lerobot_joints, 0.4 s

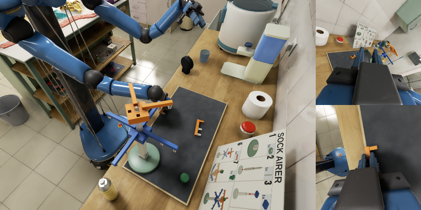R joints -17 48 46 29 -86 -76, 661 78 1046, -2 50 -86, 100 5 0, 13. L joints 29 48 91 72 -86 -9, 700 321 1440, 70 -69 -14, -56 -67 49, 28. Torso joints 806. Base. Camera 983 -512 1832, -35 55 -76, 85 53 0
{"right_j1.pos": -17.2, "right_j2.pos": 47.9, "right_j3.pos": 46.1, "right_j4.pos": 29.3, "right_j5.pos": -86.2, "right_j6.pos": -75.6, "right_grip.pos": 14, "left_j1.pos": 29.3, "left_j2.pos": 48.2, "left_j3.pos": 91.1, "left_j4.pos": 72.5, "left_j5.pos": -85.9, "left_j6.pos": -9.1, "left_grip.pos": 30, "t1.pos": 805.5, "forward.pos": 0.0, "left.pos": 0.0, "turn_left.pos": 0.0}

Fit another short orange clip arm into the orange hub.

{"right_j1.pos": -16.7, "right_j2.pos": 48.1, "right_j3.pos": 53.3, "right_j4.pos": 31.8, "right_j5.pos": -93.9, "right_j6.pos": -68.6, "right_grip.pos": 0, "left_j1.pos": 29.3, "left_j2.pos": 48.2, "left_j3.pos": 91.1, "left_j4.pos": 72.5, "left_j5.pos": -86.0, "left_j6.pos": -9.1, "left_grip.pos": 30, "t1.pos": 805.6, "forward.pos": 0.0, "left.pos": -0.1, "turn_left.pos": 0.0}
